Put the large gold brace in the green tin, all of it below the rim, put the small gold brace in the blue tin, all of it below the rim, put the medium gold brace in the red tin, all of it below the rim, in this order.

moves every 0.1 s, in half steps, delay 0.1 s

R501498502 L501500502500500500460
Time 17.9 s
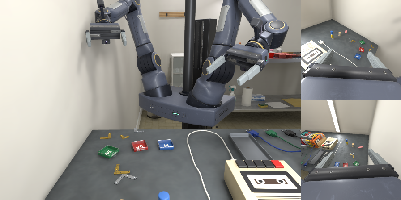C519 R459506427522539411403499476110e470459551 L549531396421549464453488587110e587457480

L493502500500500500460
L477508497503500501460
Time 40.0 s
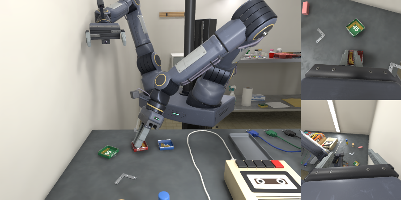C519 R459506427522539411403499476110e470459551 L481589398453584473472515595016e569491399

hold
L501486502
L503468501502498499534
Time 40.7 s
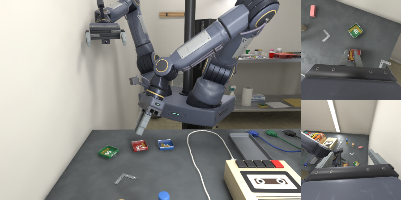C519 R459506427522539411403499476110e470459551 L484576400458587475468511594024e573483406

L545432539522484485500
L544444537518486487500
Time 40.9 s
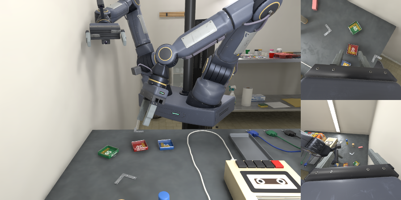C519 R459506427522539411403499476110e470459551 L489568404464591481461504592050e577478411

L534464527512492493500
L523478519505496497500
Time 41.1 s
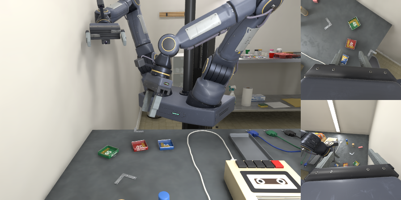C519 R459506428522539411403499476110e470459551 L493562407468593484458501591050e581475415

L510492510
hold
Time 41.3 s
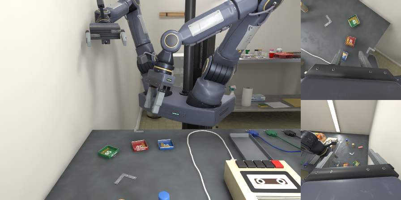C519 R459506427522539411403499476110e470459551 L495561409469594485457500590050e584473418

hold
hold
L503498501
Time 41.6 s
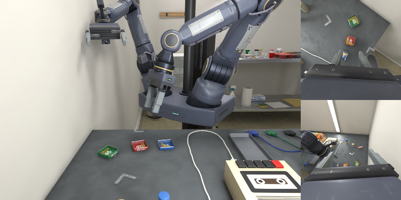C519 R459506427522539411403499476110e470459551 L495561409469594485457500590050e584472418

hold
hold
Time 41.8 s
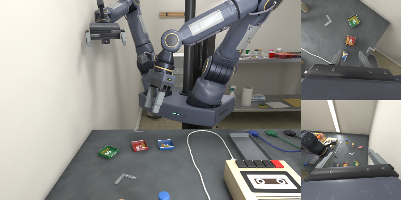C519 R459506427522539411403499476110e470459551 L495561409469594485457500590050e584472418

hold
hold
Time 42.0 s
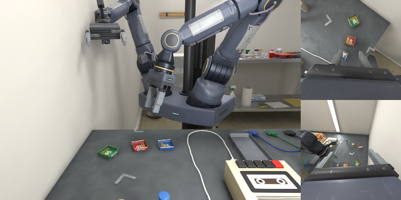C519 R459506427522539411403499476110e470459551 L495561409469594485457500590050e584472418

hold
hold
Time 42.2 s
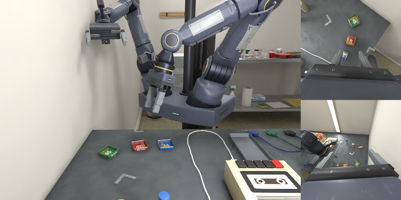C519 R459506427522539411403499476110e470459551 L495561409469594485457500590050e584472418

hold
hold
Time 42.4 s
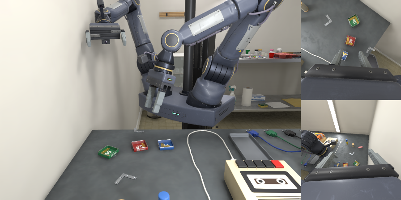C519 R459506427522539411403499476110e470459551 L495561409469594485457500590050e584472418

done
